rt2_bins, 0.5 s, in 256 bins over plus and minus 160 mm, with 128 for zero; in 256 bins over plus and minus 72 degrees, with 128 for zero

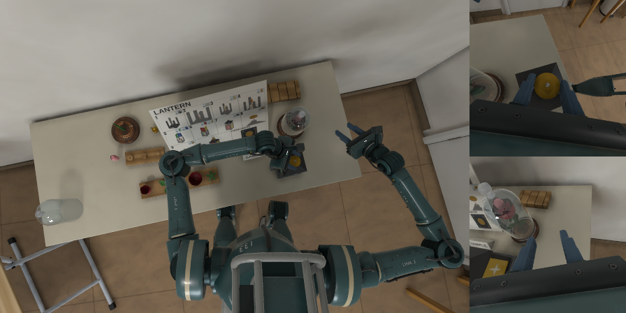R 512 -299 943, 63 43 -64, 57 -82 0, 42. L 391 -121 928, -19 -62 -76, -96 27 2, 43. Base. Camera 288 101 1922, 11 0 -99, 4 -100 0

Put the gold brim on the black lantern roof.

0 128 128 128 128 128 128 157 128 128 128 128 128 128 127 128 128 128
